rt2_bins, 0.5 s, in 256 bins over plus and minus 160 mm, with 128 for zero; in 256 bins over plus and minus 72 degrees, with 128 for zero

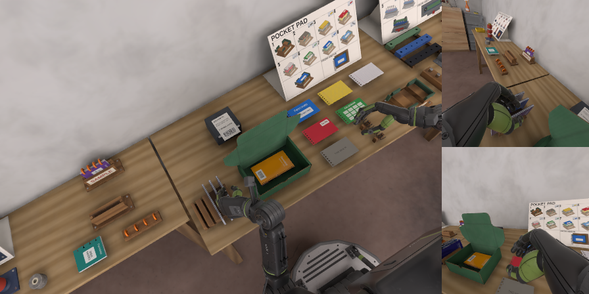R 446 -223 202, 18 74 -65, 97 0 26, 25, tips 15 27 125, 21 67 125, 4 67 125, -12 68 122, -28 69 109. L 510 264 161, 68 -25 -69, -23 -97 12, 15, tips 15 -32 124, 21 -62 125, 4 -62 125, -12 -62 122, -27 -64 109. Base. Camera 187 324 1070, 46 -12 -88, -49 -86 -15

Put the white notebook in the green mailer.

0 128 128 128 128 128 128 188 128 128 128 128 128 128 128 128 128 128 128 128 128 128 128 132 179 116 121 133 145 214 128 128 128 128 128 128 128 128 128 128 128 128 128 128 128 128 128 128
